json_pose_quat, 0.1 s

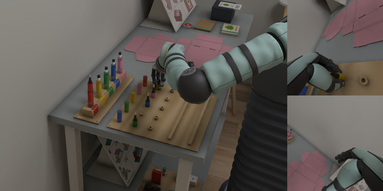R 419 -157 423, 0 0 -100, 100 0 0, 81, tips 13 -10 103, 18 89 104, 3 90 105. L 492 138 19, 0 0 -100, -82 58 0, 11, tips 13 -26 104, 20 -50 106, 6 -48 106. Base. Camera -19 1213 765, 39 -73 -56, -87 -50 5
{"right": {"position": [0.419, -0.157, 0.423], "rotation": [0.001, -0.707, -0.708, 0.000], "gripper": 0.081, "thumb": [0.013, -0.010, 0.103], "index": [0.018, 0.089, 0.104], "middle": [0.003, 0.090, 0.105]}, "left": {"position": [0.492, 0.138, 0.019], "rotation": [0.000, 0.460, -0.888, 0.000], "gripper": 0.011, "thumb": [0.013, -0.026, 0.104], "index": [0.020, -0.050, 0.106], "middle": [0.006, -0.048, 0.106]}, "base": [0.000, 0.000, 0.000]}

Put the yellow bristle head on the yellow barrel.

{"right": {"rotation": [0.000, -0.707, -0.708, 0.000]}, "left": {"position": [0.493, 0.140, 0.038], "rotation": [0.001, 0.464, -0.886, 0.000], "gripper": 0.000, "thumb": [0.014, -0.032, 0.103], "index": [0.020, -0.047, 0.104], "middle": [0.005, -0.045, 0.104]}}
